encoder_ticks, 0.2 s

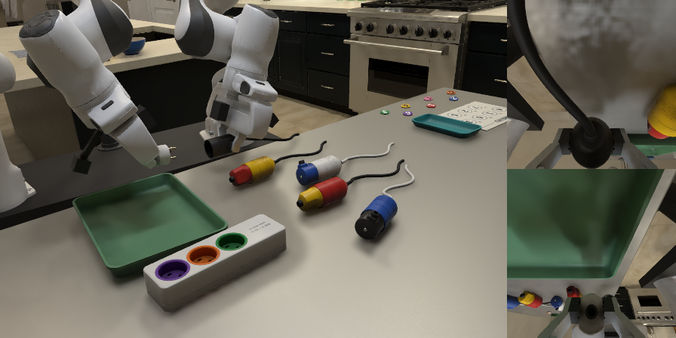R joints 16 10 8 124 36 41 -94, 574 -85 88, -1 44 -90, -100 -2 0, 23. L joints 25 5 0 137 37 33 -94, 522 114 53, 1 -37 -93, 100 3 0, 40. Camera 1352 -290 400, -80 44 -41, 51 86 -6
2233,2167,2137,3464,2459,2510,975,23,2334,2109,2050,3605,2473,2427,984,40

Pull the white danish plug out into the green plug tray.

2224,2203,2119,3448,2415,2497,980,0,2333,2130,2055,3607,2493,2407,963,31
